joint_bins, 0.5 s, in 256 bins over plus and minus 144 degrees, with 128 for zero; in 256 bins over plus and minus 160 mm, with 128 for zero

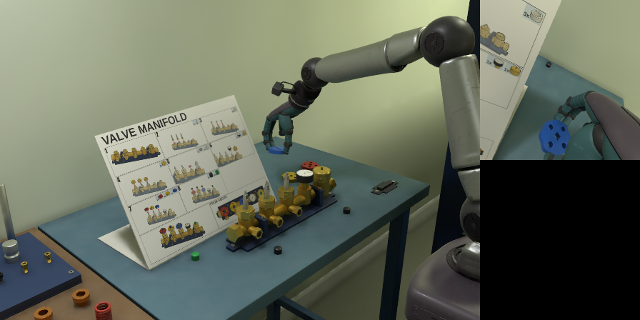R joints 15 27 10 83 2 39 2, 641 -42 119, -9 14 -99, 98 -14 -11, 47, tips 15 16 124, 23 77 125, 6 77 125, -10 43 56, -22 42 51. Torso joints 604. Base. Camera -217 966 632, 65 -65 -38, -71 -70 -1

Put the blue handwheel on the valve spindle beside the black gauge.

129 114 135 141 133 126 115 85 128 128 128 128 128 128 128 128 128 128 128 128 128 128 128 128 128 128 128
